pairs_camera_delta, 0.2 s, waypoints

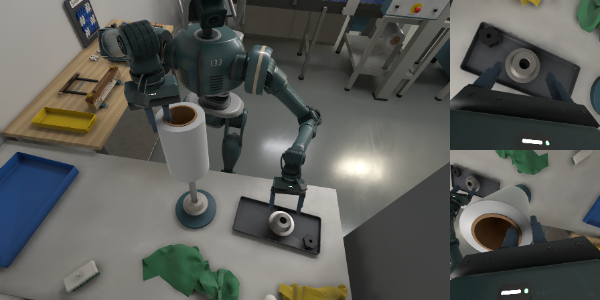R -159 -62 591, 1 69 72, -96 21 -18, 24. L 227 223 890, -8 94 32, -100 -9 2, 92. Base. Camera 938, 3 -60 -80

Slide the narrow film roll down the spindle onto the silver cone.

R: position x=+1 y=+18 z=+16 rotation rx=+1.8 ry=+0.5 rz=-0.3 grip=-24 | L: position x=-1 y=+16 z=+7 rotation rx=-0.1 ry=+0.0 rz=+0.0 | base forward=+0 left=+0 turn_left=+0.0
